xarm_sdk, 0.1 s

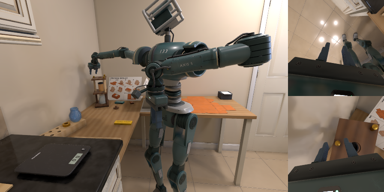R 216 -886 361, -1 -58 -82, -100 1 0, 47. L 370 272 271, -1 0 -100, -35 -94 0, 37. Base. Camera 727 672 536, -58 -77 -28, -79 61 -3
right.set_servo_cartesian([216.0, -886.1, 361.1, -179.8, -35.2, -90.9])
right.set_gripper_position(363)
left.set_servo_cartesian([370.2, 272.2, 271.0, -179.9, 0.5, -20.2])
left.set_gripper_position(285)
base.move(0.0, 0.0, 0.0)

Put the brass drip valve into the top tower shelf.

right.set_servo_cartesian([240.3, -859.4, 377.3, -179.9, -33.4, -92.3])
right.set_gripper_position(515)
left.set_servo_cartesian([370.7, 272.2, 271.0, -179.9, 0.5, -20.2])
base.move(0.0, -0.2, 0.0)
